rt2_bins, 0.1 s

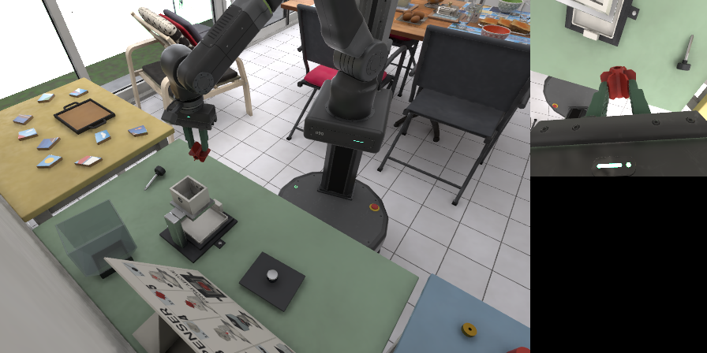R 472 -342 193, 0 -1 -100, 12 -99 1, 28. Camera 1022 73 724, -66 -27 -70, -36 93 -1

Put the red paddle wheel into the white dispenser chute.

0 140 135 140 128 128 113 255
